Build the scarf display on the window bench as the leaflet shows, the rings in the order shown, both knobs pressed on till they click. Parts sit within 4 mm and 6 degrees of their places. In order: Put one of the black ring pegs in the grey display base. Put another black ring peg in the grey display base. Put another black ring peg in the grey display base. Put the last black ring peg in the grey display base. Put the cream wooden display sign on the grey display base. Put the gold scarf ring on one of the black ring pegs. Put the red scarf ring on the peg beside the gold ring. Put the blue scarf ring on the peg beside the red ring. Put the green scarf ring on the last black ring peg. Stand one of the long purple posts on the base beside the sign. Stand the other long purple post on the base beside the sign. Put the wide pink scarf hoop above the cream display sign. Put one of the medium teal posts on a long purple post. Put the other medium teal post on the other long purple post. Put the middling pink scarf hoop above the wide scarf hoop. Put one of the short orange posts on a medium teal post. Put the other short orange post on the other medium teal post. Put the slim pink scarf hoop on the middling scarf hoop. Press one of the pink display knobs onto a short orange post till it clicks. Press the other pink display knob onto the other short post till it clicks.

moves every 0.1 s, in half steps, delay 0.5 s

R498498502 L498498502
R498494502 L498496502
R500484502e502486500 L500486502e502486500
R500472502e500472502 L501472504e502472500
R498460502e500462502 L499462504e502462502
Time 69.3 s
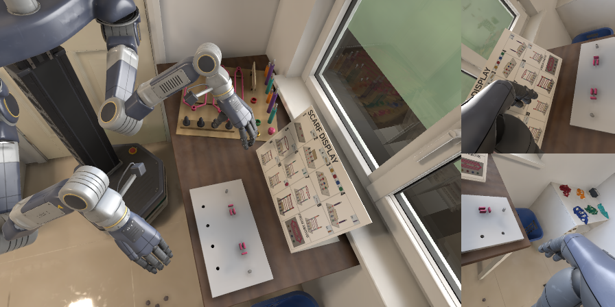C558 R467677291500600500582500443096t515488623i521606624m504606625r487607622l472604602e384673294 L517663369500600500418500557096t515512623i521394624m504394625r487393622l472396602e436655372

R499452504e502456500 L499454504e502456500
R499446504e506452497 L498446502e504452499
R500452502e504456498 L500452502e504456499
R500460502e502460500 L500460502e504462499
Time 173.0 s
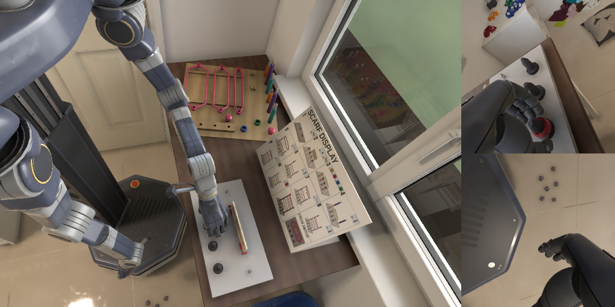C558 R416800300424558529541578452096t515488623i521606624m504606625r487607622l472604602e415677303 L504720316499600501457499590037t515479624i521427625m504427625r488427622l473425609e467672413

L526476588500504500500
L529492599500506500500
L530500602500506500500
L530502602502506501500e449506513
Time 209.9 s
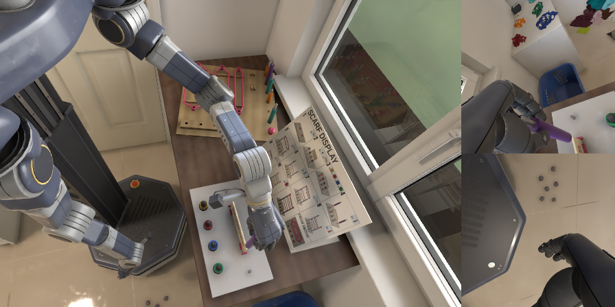C558 R416800300424558529541578452096t515488623i521606624m504606625r487607622l472604602e415677303 L535677290500600499452501588012t515467624i521440625m504439626r488446621l472444609e502644387

hold
L501500504
hold
hold
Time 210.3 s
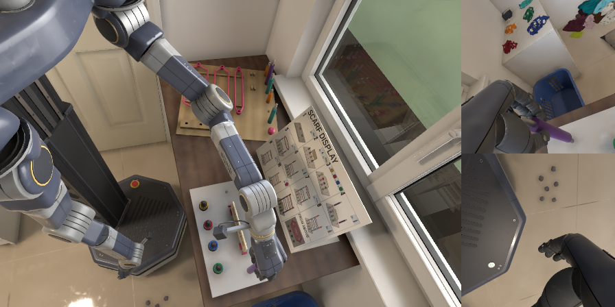C558 R416800300424558529541578452096t515488623i521606624m504606625r487607622l472604602e415677303 L538690280500600499457501590012t515467624i521440625m504439626r488446621l472444609e499643378

hold
L501498504
L500498506
hold
hold
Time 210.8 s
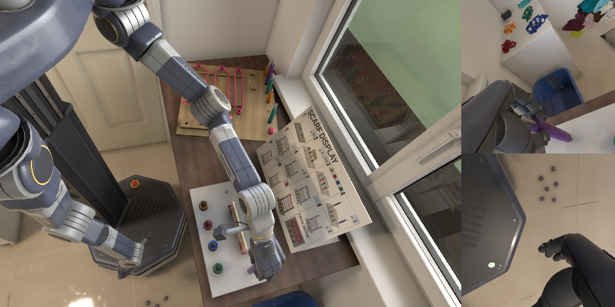C558 R416800300424558529541578452096t515488623i521606624m504606625r487607622l472604602e415677303 L538692281501600499457502590012t515467624i521440625m504440625r488446621l472444609e499643378

hold
hold
L500502500499500502500
L502504501
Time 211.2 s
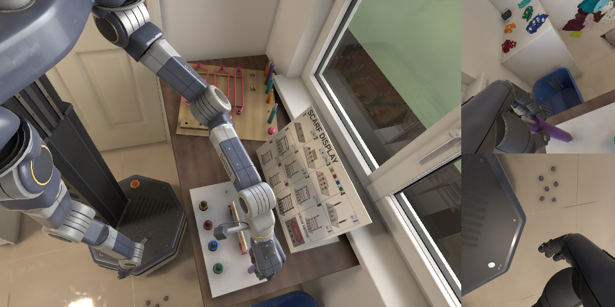C558 R416800300424558529541578452096t515488623i521606624m504606625r487607622l472604602e415677303 L538692281501600498457502590012t515467624i521440625m504440625r488446621l472444609e499643379

L499506502
L498508501
L498510501
L498510501
L498510501
L498510501
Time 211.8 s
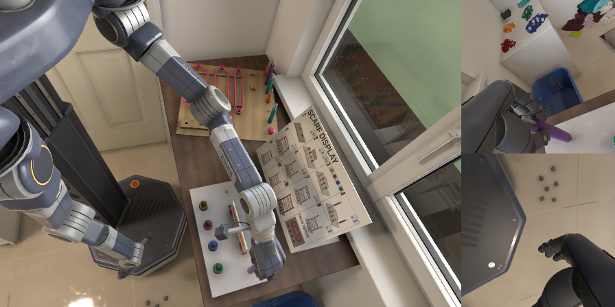C558 R416800300424558529541578452096t515488623i521606624m504606625r487607622l472604602e415677303 L539693281500600498456501590012t515467624i521440625m504440625r488446621l472444609e499643378

L498510501
L499508502
L499508504
L497508503
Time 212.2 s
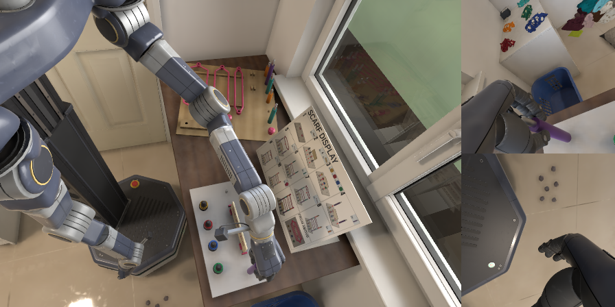C558 R416800300424558529541578452096t515488623i521606624m504606625r487607622l472604602e415677303 L538696281500600498457501590012t515467624i521440625m504440625r488446621l472444609e498644378

hold
hold
Lt502487496m500506498
hold
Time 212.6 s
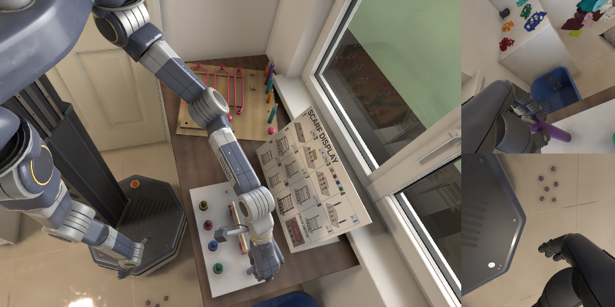C558 R416800300424558529541578452096t515488623i521606624m504606625r487607622l472604602e415677303 L538698281500600498457501590012t515467624i521440625m504440625r488446621l472444609e497644377

Lt501493498i500505499m500503499
Lt500499500i500501500m501500500
Lt499501500i500499500m500499500r500498500l500498500
Lt500502500i500497500m500497500r500497500l500497500
Lt500503500i500496500m500496500r500496500l500495500
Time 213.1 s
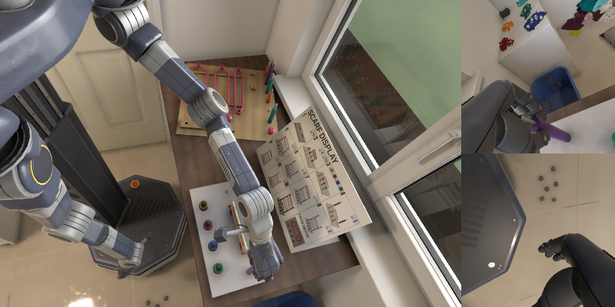C558 R416800300424558529541578452096t515488623i521606624m504606625r487607622l472604602e415677303 L538698281500600498457502590012t515467624i521440625m504440625r488446621l472444609e497645377

L499500502t500507500i500493500m500493500r500491500l499491500
Lt500506500r500488500l500491500
Ll501492500
Lt500501500l500494500
hold
L498486501
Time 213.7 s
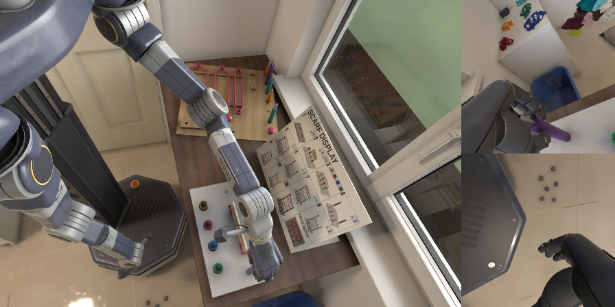C558 R416800300424558529541578452096t515488623i521606624m504606625r487607622l472604602e415677303 L538699281500600498457501590018t515470624i521437626m504437625r488443621l473441609e497645377

L498460501
L499438504
L499426504e521476508
L501428519499496502500t500501500i500499500m500499500r500499500l500499500
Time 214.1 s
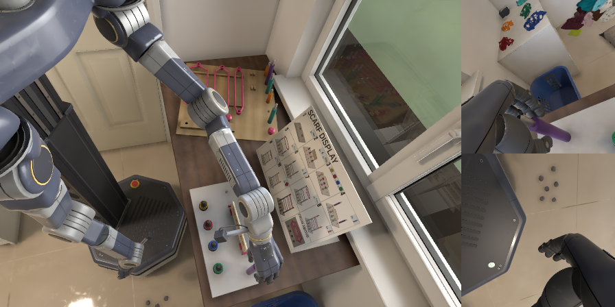C558 R416800300424558529541578452096t515488623i521606624m504606625r487607622l472604602e415677303 L538699281500600498457501590029t515475624i521431626m504431625r488431621l473430610e497645377

L505440551499490502500
L509458581500484500500
L512478601500482500500
L512492609502482501500
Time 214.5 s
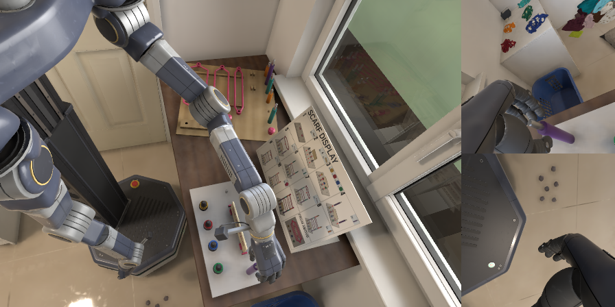C558 R416800300424558529541578452096t515488623i521606624m504606625r487607622l472604602e415677303 L538691281500600498456502590029t515475624i521431626m504431625r488431621l472429610e499643378

L513498611501480502500e487532579
Re499500496 L513498609501480502500e481528576
L512498609502480501500e473530569
L512500607502478501500e468530564
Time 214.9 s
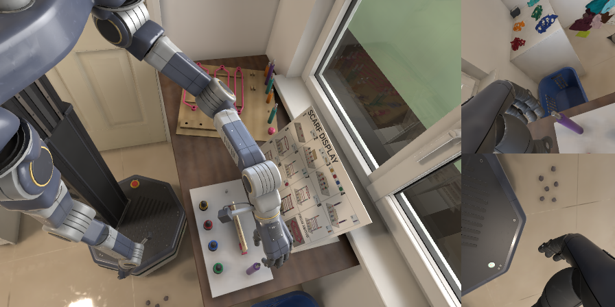C558 R416800300424558529541578452096t515488623i521606624m504606625r487607622l472604602e415677304 L540678291500600498450502587031t515476624i521430626m504430625r488430621l472428610e502644388

Re500500500 L512500609502478501500e463528558
L513498609502478501500e460524553
L514498608501478502500e460522549
L514500608501478502500e459520545
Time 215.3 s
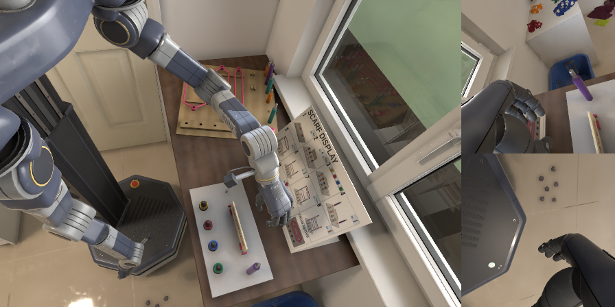C558 R416800300424558529541578452096t515488623i521606624m504606625r487607622l472604602e415677303 L543677315500600498437502578031t515476624i521430626m504430625r488430621l472428610e499651406

L512500607502476501500e458520540
L512498607502476501500e457516534
Re501500498 L514498608502476501500e460514531
L514496608500476500500e463512527
